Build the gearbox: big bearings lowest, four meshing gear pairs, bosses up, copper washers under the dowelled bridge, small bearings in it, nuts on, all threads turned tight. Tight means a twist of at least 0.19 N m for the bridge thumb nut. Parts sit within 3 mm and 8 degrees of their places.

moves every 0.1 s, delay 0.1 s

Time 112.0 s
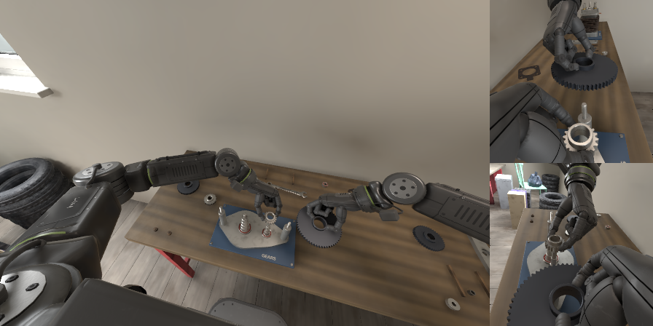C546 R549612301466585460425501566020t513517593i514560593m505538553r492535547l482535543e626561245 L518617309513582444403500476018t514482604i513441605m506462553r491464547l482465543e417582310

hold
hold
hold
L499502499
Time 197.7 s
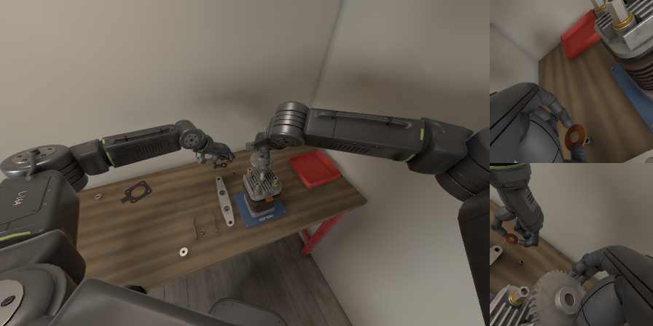C547 R513591343499600499476500597061t512501605i520575606m505575605r491536547l482535542e588544289 L479620362499600500415499447013t515479591i515444592m505463554r492465548l482465544e401565305

Lt499497499i501507496 B485534526
B482541531
B479547535
B476552539
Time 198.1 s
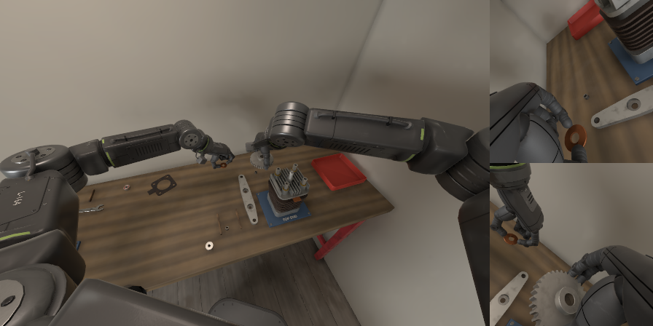C547 R513591343500600500476500597061t512501605i520575606m505575605r491536547l482535542e591544289 L479620362499600500415499447013t514480592i515445591m505463554r492465548l482465544e405565306

B473557543
Lt499497498i501505498m500500501 B471560547
Rt502519500 Li501504499m500500502r500500501l500500501 B470563549
Ll500501501 B469565550
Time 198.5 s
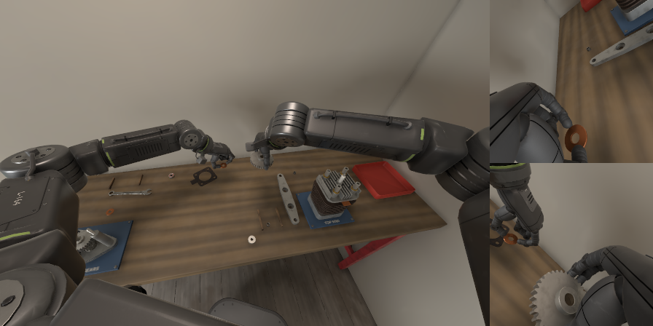C547 R513591343500600499476501597061t512501605i520575606m505575605r491536547l482535542e593544288 L479620362500600500415500447013t514480592i515445591m505463554r492465548l482465544e406565306

Lm500500502r500501502 B469567551
Ll500501501 B468567551
B469566551
B470564549
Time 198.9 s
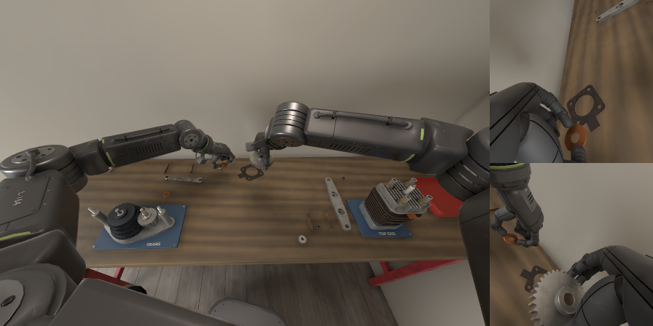C547 R513591343500600499476501597061t514501605i520576606m505575605r491536547l482535542e594544288 L479620362500600500415500447013t514479591i515444592m505463556r492466550l482466545e407565306

B471561547
B473558544
B475554541
B478549537
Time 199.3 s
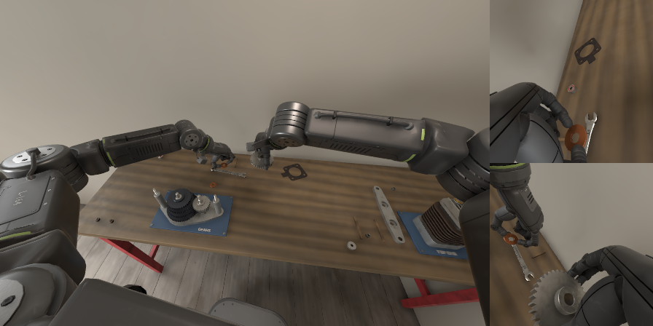C546 R514591343500600499476501597061t514501605i520575606m505575605r491536547l482535542e593544289 L480620362500600500415500447013t514479591i515444592m505463557r492466550l482467546e407565306

B480542533
B484536528
Rt499519499 B487529522
B491521516
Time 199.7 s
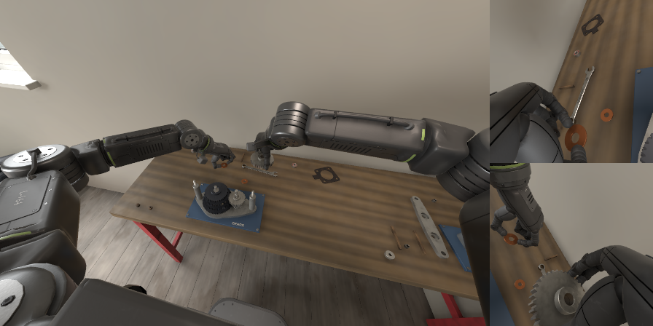C546 R514591344500600500476501597061t514501605i520575606m505575605r491536547l482535542e592544289 L480620362500600500415500447013t514479591i515444592m505463557r492466550l482467546e406565306

B494513510
hold
hold
hold
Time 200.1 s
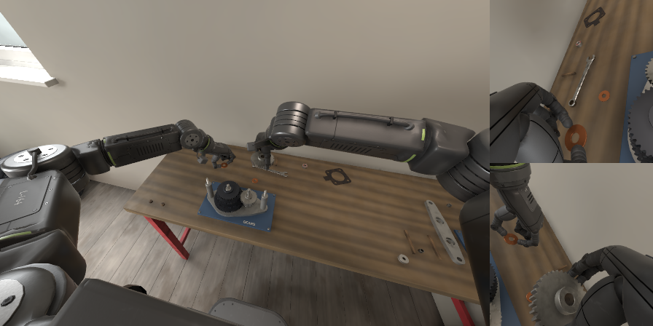C546 R514591344500600500476501597061t513501605i520575606m505575605r491536547l482535542e590544290 L480620362500600500415500447013t514479591i515444592m505463557r492466550l482467546e403565305

R496506495 B500500500
R489515491
R481528486
R479537483
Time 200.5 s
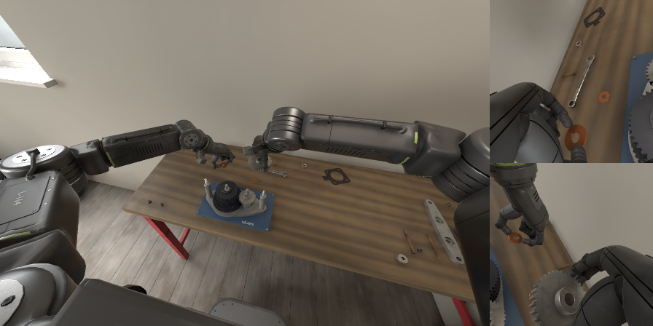C546 R511595342500600500476500597061t513501605i520575606m505575605r491536547l482535542e588545290 L479620362500600500415500447013t514479591i515444592m505463557r492466550l482467546e402565305

R478545482
R480547482e483525508
R485541487
R492532491501501500500
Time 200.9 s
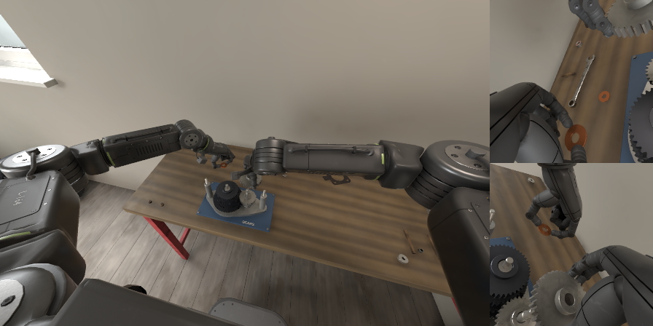C546 R504610337500600499476501597061t513501605i520575606m505575605r491536547l482535542e583553293 L479620362500600500415500447013t514479591i515444592m505463557r492466550l482467546e402565305

R497519495
hold
hold
hold
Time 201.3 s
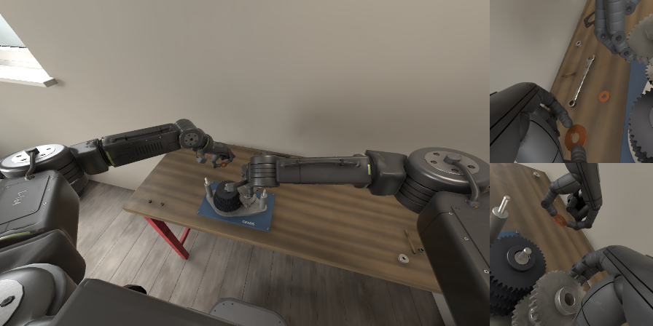C546 R503616335500600500477500597061t513501605i520575606m505575605r491536547l482535542e581557294 L479619362500600500415500447013t514479591i515444592m505463557r492466550l482467546e402565305

hold
R501500499t501519500
R501503499
R501509498
R501515498
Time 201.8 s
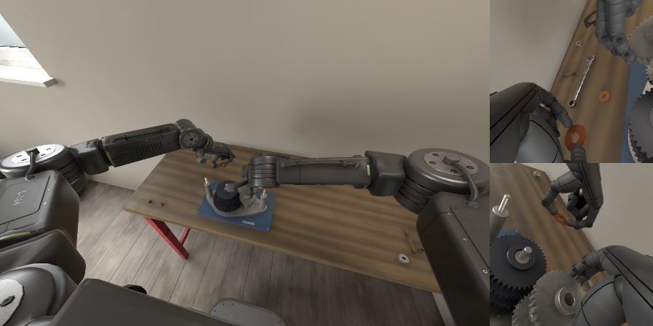C546 R503617336500600500477500597061t513501605i520575606m505575605r491536547l482535542e581558294 L479620362500600500415500447013t514479591i515444592m505463557r492466550l482467546e402565305

R501519498
R501521499
R501519499
R500516498
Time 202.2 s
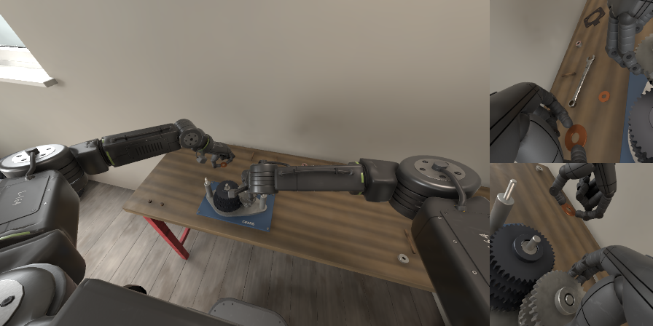C546 R503624336500600500477500597061t513501605i520575606m505575605r491536547l482535542e580562293 L479620362500600500415500447013t514479591i515444592m505463557r492466550l482467546e402565305

R500509498
hold
hold
hold
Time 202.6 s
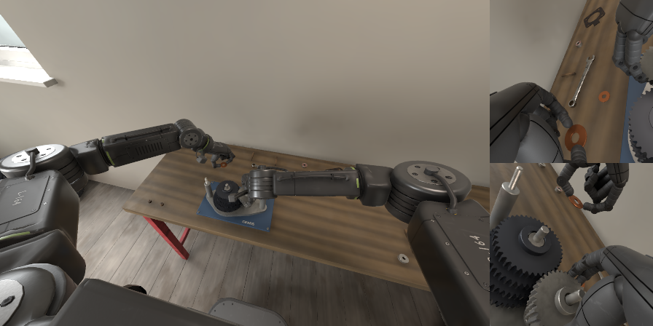C546 R503627335500600500477500597061t513501605i520575606m505575605r491536547l482535542e580565293 L479620362500600500415500447013t514479591i515444592m505463557r492466550l482467546e402565305

Rt501515500i499493500m500493499
R501496499t500505500i500498500m500498500 L502498497
R501489499t500499500i500501500m500501500e500491501 L507495492
R502478499t500502500i500499500m500498500r501498508l501497508e502485501 L514492484
R506464497500501500500t500511500i499495500m500494499r501498507l501498506e506478500 L524487473
R514458494500502500500t500512500i500494500m500494499r500499504l500499503e516474496 L532484463
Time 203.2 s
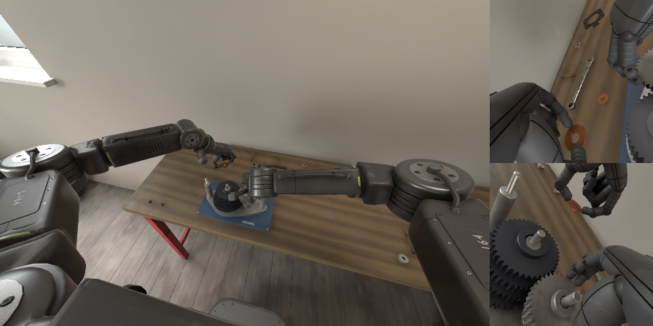C546 R503625336500600500477500597062t513501605i520576606m505575605r491535548l482534544e580563293 L481619360500600500415500447013t514479591i515444592m505463557r492466550l482467546e402565305

R532463490500504500500t500513500i500493500m500493499r500501498l500501499e528476489 L538482457t500498499
R548474485500506500500t500499500i500498500m500497501r500500502l500500502 L540485454
R560488482499508500500t500502500i500494500m500493501 L540494455500501500500i500505498
R565497480499509500500t500506500i500490500m500489501 L538504458t500497498
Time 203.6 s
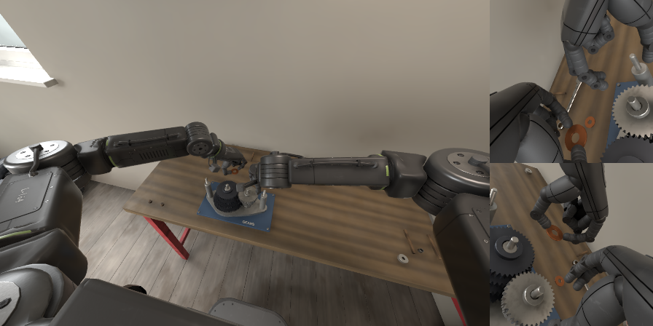C546 R511613333500600501481499598042t513513605i520569606m505568605r492535552l482533547e589555290 L493614348500600500415500447013t514479591i515445592m505463557r492466550l482467546e404564307

R566504480499509500500t500511500i500488500m500492500e550498462 L527515469i501506498m500500499r500499499l500499499
R565508479500510500500t500504500i500494500m500494500 L515521481t500496498
R564510479500510500500t500504500i500496500 L505517492
R564512479499511499500t500506499i500496499m500496499 L501510497t500497499i501505498
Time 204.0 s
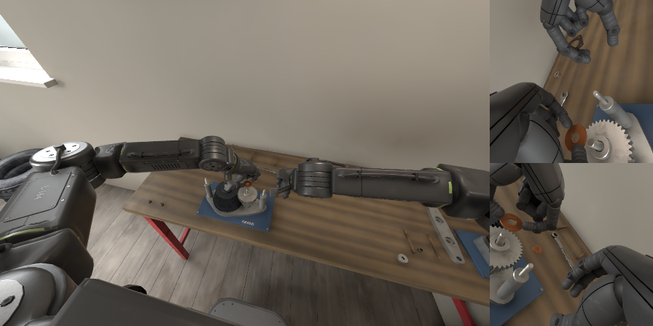C546 R532613327499600500491500600026t513519605i520558606m505559606r492534555l482533550e605554278 L502617337499600500415500448013t515479591i515445592m505463556r492465550l482466545e409568310

R564513480499511499500t501514496i499492498m500493497r500500498l500500498e538503450
R564513480499511499500t500501500i500499500m500500499r500499500l500499500e534502448
R564514480500511500500i500502501m500502501r500500501l500500501e528503447
R563515480500511500500e525502446
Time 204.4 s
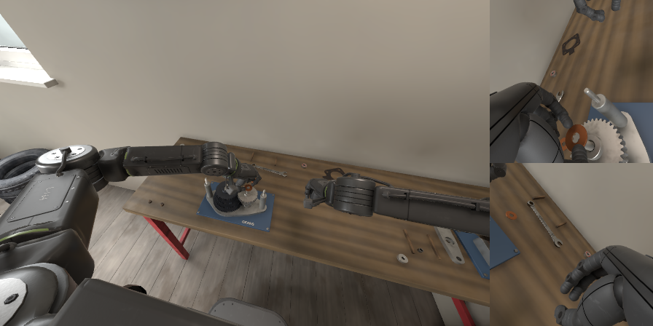C546 R554617321500600500504500600012t513528603i519553604m505553604r492534554l482533549e619556262 L503620336500600500414500448013t515479592i515445592m505463556r492465550l482466545e409569310

R563516480500511500500
R562515481500510499500 L500499499
R562516481499510499500
R562516481500510499500
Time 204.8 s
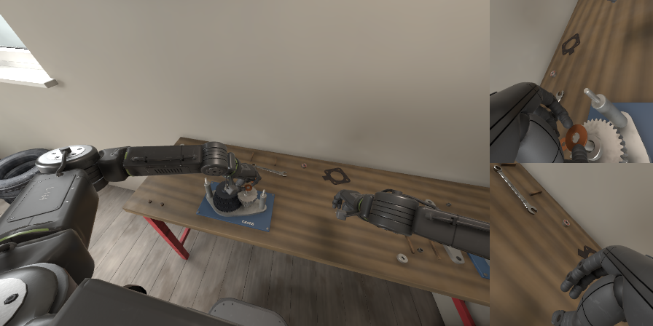C546 R575622315499600500516500599021t513522605i520556606m505556605r492534556l482533550e627557243 L503620336500600500414500448013t515479592i515445592m505463556r492465550l482466545e409569310

R562517481500511500500
R562517480500510500500
R562517480500510499500
R562517480500509499500
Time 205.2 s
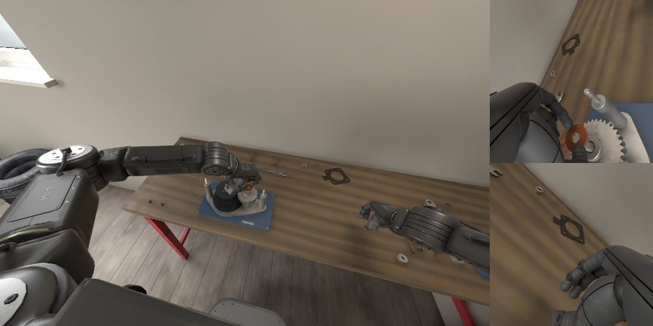C546 R596628309499600500528500596021t513522605i520556606m505556605r492534556l482533550e629558226 L503620336500600500414500448013t515479592i515445592m505463556r492465550l482466545e409569310

R561517481500509499500
R558517482500508500500
R550515484500507500500
R539511487500505499500
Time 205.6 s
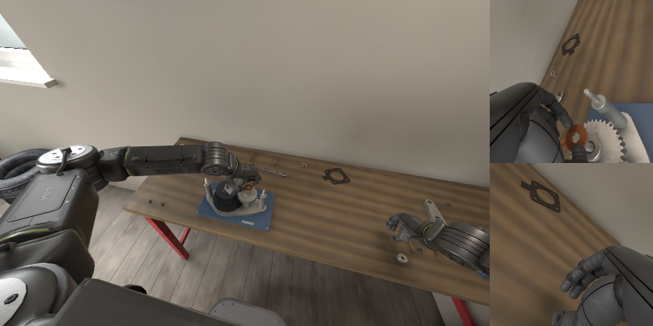C546 R617634303500600500538500593021t513522605i520556606m505556605r492534556l482533550e629557216 L503620336500600500414500448013t515479592i515445592m505463556r492465550l482466545e409569310

R524506492500503499500
hold
hold
hold
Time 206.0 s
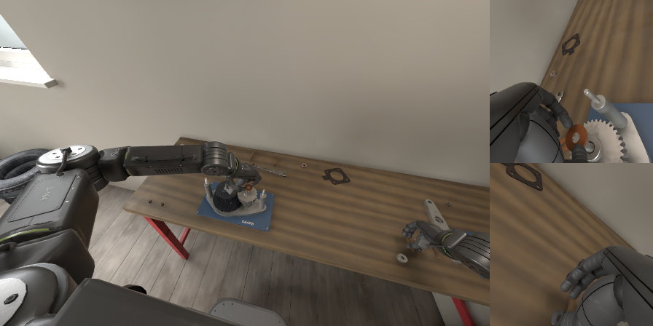C546 R628638300500600500542500591021t513522605i520556606m505556605r492534556l482533550e629557213 L503620336500600500414500448013t515479592i515445592m505463556r492465550l482466545e409569310

hold
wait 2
R498499500 L497500499
R497499501 L497500500
hold
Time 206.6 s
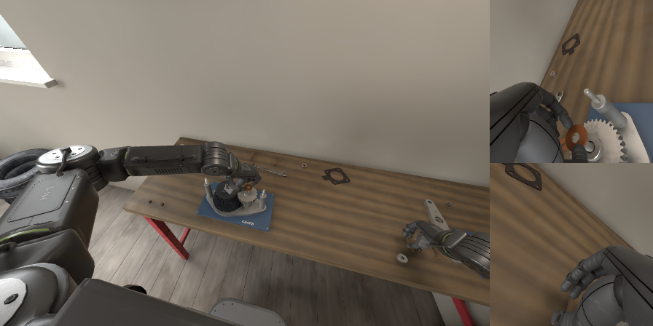C546 R628638300500600500542500591021t513522605i520556606m505556605r492534556l482533550e629557213 L502620336500600500414500448013t515479592i515445592m505463556r492465550l482466545e409569310

hold
hold
L498501499t499497498m500500501l501500501
L498503499
hold
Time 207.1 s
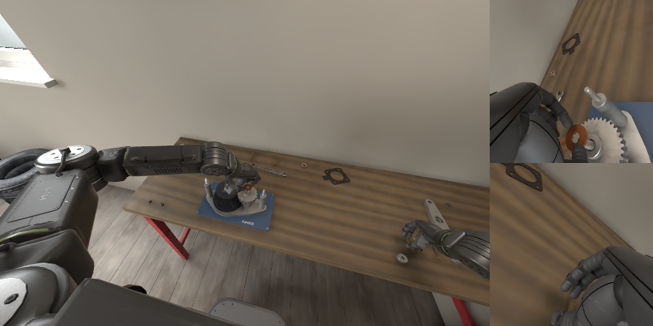C546 R628638300500600500542500591021t513522605i520556606m505556605r492534556l482533550e629557213 L502620337500600500415500448013t515479592i515445592m505463556r492465550l482466545e409569310

L499502500
L499502500
L499503499
L499504499
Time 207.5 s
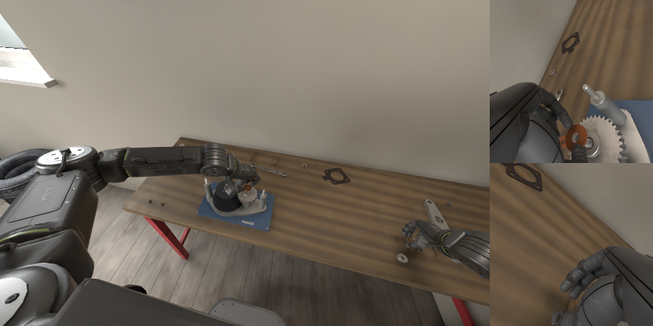C546 R628638300500600500542500591021t513522605i520556606m505556605r492534556l482533550e629557213 L502621337500600500415499448013t515479591i515445592m505463557r492465550l482466546e409570310

L499504499
L499503499
hold
hold
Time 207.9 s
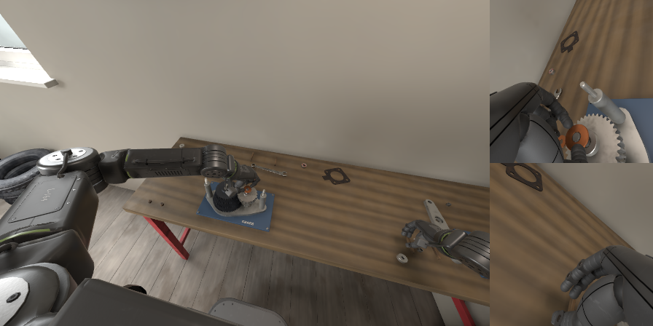C546 R628638300500600500542500591021t513522605i520556606m505556605r492534556l482533550e629557213 L502623337499600500414500448012t514479591i515445592m505463557r492465550l482466546e409570309

hold
R509498496 L499503499t499498499r500501501
R520497493 L499507499
R535499490 L499510499l500501500
R543503488 L499509499t500499499i500503498
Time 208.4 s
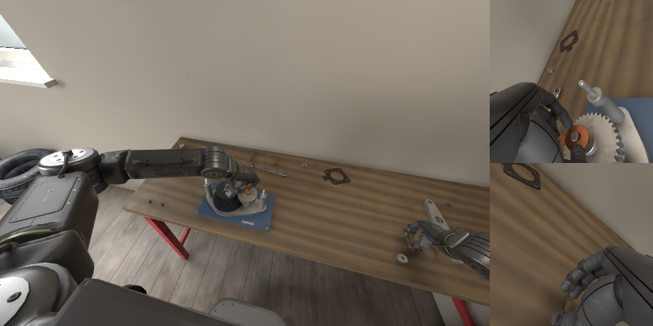C546 R630637299500600500542500591021t513522605i520556606m505556605r492534556l482533550e629557212 L502624337500600500414500448012t514479591i515445592m505463557r492465550l482466546e409571309

R536511490 L499506499i500501500l500499500
R523518493 L499502499t500501500i500499500l500499500
R509516496 L499499499t500502500
L499497500t500501500
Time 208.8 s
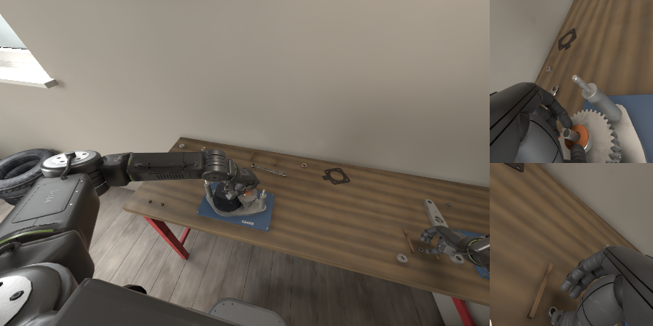C546 R642640296500600500542500591021t513522605i520556606m505556605r492534556l482533550e628557211 L502626337499600500414500448012t514479591i515445592m505463557r492466551l482465546e409572309

L499489500t499504500i499495500m500500502r500500502l500501502
R499499499500501500500 L499482502t499507500i499491500m500501504
L501483517t500506500m500500504l500501502e505489506
L504492534500501499500i499495499m500500503r500500502l500501502e513491510
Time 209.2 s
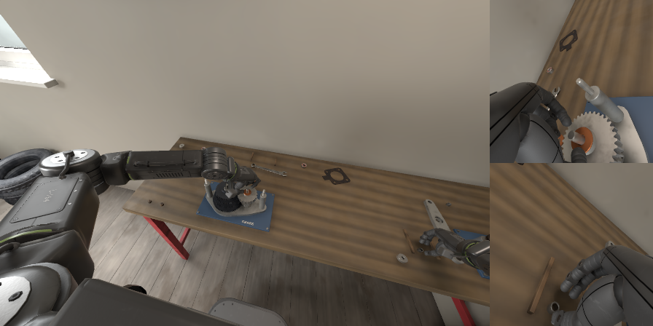C546 R643643296500600500542500591021t513522605i520556606m505556605r492534556l482533550e628558212 L502624337500600500414500448019t513483591i514440592m505463558r492466552l482466547e409571309

L506509548m500500502
L507524554500502499500
L507535555m500500501r500500502l501500501
L506539552501502500500
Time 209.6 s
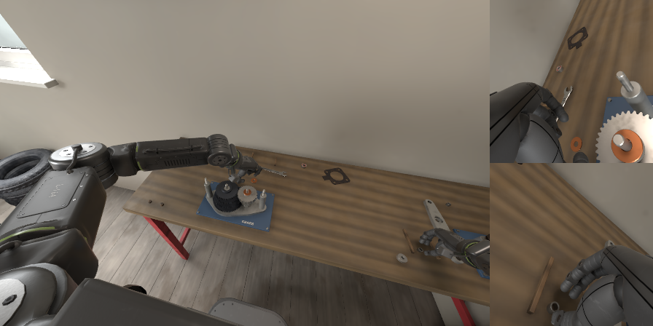C546 R643643296500600500542500591021t513522605i520556606m505556605r492534556l482533550e628558213 L504625350500600499414500449025t514487591i513435591m505464562r492466554l482467549e414570313

L505535544
L503528534
L501518520
hold
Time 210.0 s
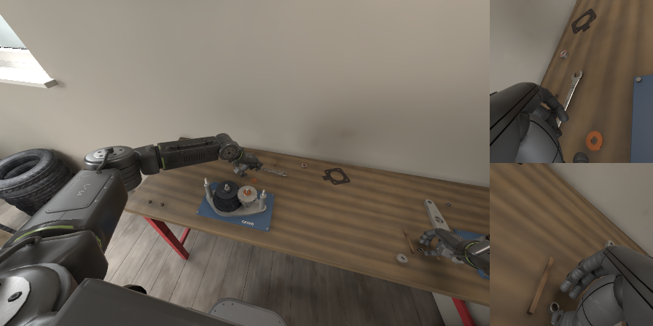C546 R643643296500600500542500591021t513522605i520556606m505556605r492534556l482533550e628558212 L506636366500600499413500451025t514487591i513435591m505463562r492466555l483467550e425575316

hold
hold
hold
R499506499
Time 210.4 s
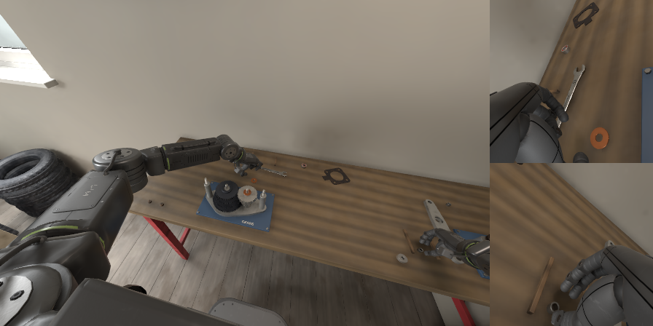C546 R643643296500600500542500591021t513522605i520556606m505556605r492534556l482533550e628557212 L506639369500600500413500451025t514487591i513435591m505463562r492466555l483467550e427576316

R499512499
R499515499
R498513500t500504500i500496500m500497500
R499509499t500506500i500494500m500495500
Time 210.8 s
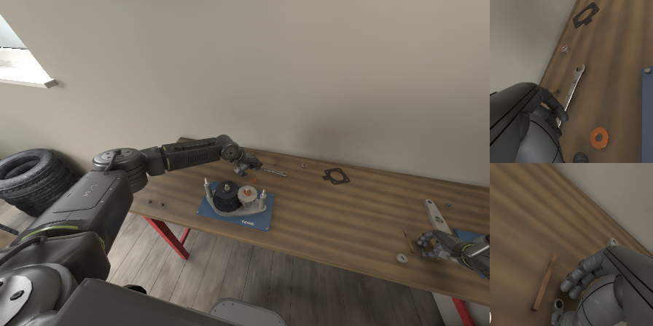C546 R643646296500600500542500591021t513522605i520556606m505556605r492534556l482533550e629558214 L506639369500600500413500451025t514487591i513435591m505463562r492466555l483467550e427577316

R499505499t500506500i500494500m500495500
Rt500506500i500493500m500495500
Rt500505500i500494500m500495500
Rt500505500i500493500m500494500
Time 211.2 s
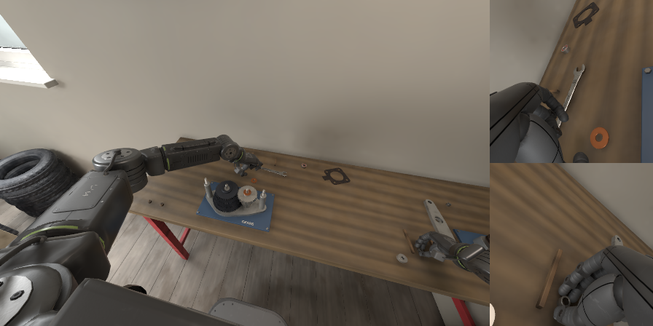C546 R643649296500600500542500591010t513528605i520550606m505551605r492534556l482533550e629559215 L506639369500600500413500451025t514487591i513435591m505463562r492466555l483467550e427577316

Rt500501500i500498499m500494500
Rt500506498i499495498m500498499r500500499l500500499
Rt501511496i499494497m500497497r500500497l500500498
Ri499497498m500498498l501500498
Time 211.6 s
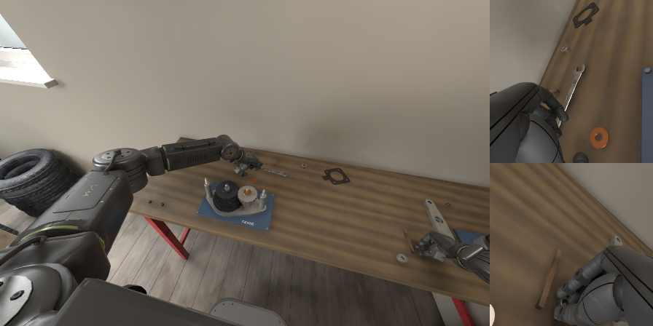C546 R643648296500600500542500591005t512528606i520545606m505547606r492534556l482533550e629559215 L506639369500600500413500451025t514487591i513435591m505463562r492466555l483467550e427577316

Rt501510497i500499499l501500498
Ri500500499r500500498l501500498
hold
R499496500 L503502499
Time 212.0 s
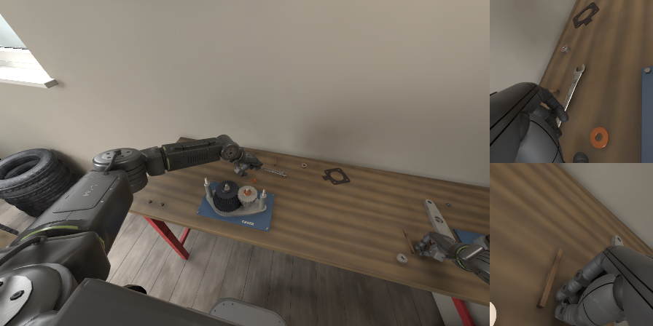C546 R643649296500600500542500591004t512529605i520544606m505548605r492534552l483533547e629559215 L506639369500600500413500451025t514487591i513435591m505463562r492466555l483467550e427577316

R499488500t502510497i500499499r500500498l500500498 L509508499500501500500
R493476502501498500500t502509498i500500499 L512515498
R483463504501494500500t502507498i500500499 L509521498
R469457507500490500500i499500499r499501499l500501499 L504520498
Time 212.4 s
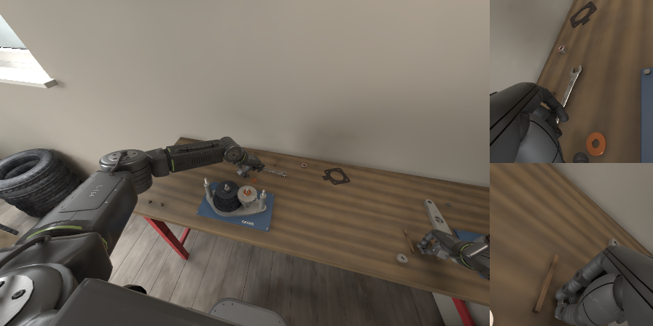C546 R642644296500600500541500591004t512529605i520544606m505548605r492534550l482533545e628558214 L509642369500600500412500452025t514487591i513435591m505463562r492466555l483467550e429578316

R455459511500487500500t502508497i499500499
R445466515500485500500t502510497i500500499
R440472517500484500500i500499499
R438477518500484500500i500499498r500501499
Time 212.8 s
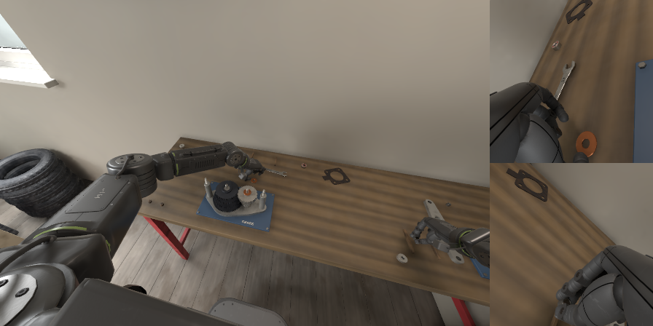C546 R628631300500600500528500596004t512529605i520544606m505548605r491535550l482534545e628556209 L510646369500600500412500452025t514487591i513435591m505463562r492466555l483467550e432581316

R437480518500483500500m499496498l500500499
R436482518500483500500i499497498 L499500499
R436484517500482500500
R436485517500482500500
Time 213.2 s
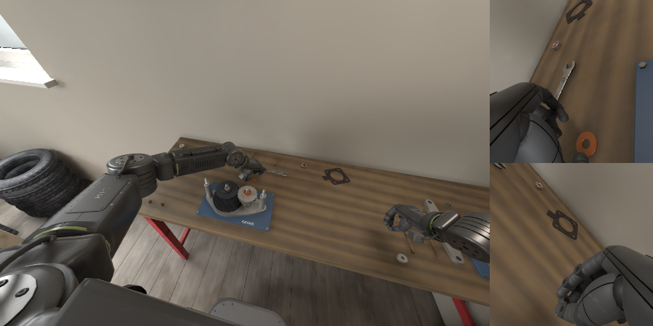C546 R607625307501600500508500600004t513531605i521546606m505548605r491536549l482534544e629556215 L510646369500600500413500452025t514487591i513435591m505463562r492466555l483467550e432581316

R435486518500481501500e501502539 L499499499
R435487518500481501500e498501545
R435488518500482500500
R435489518500482500500
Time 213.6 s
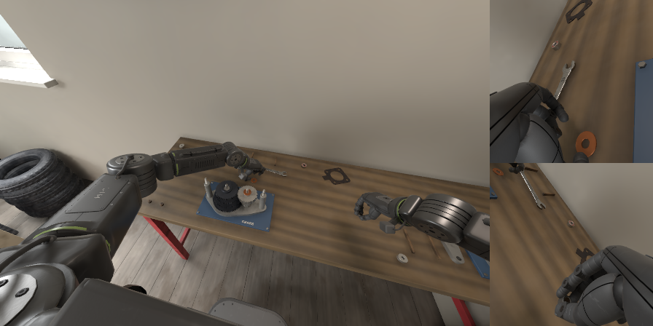C546 R585620313500600500487500599004t513531605i521546606m505548605r491536549l482534544e629557227 L510646369500600500413500452025t514487591i513435591m505463562r492466555l483467550e431581316

R435490518500482500500
R436490518500483501500
R435490518500484501500e482499556
R436491517500485501500
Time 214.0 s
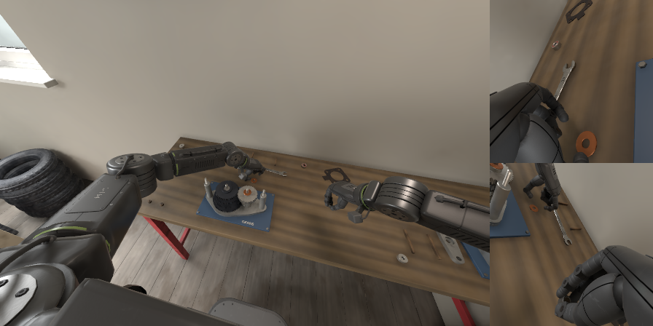C546 R564617319501600500467501594004t513531605i521546606m505548605r491536549l482534544e626558244 L510646368500600500413500452025t514487591i513435591m505463562r492466555l483467550e432581316

R435491517501485500500
R441492516501487500500
R451493513501490500500
R466495509500493501500
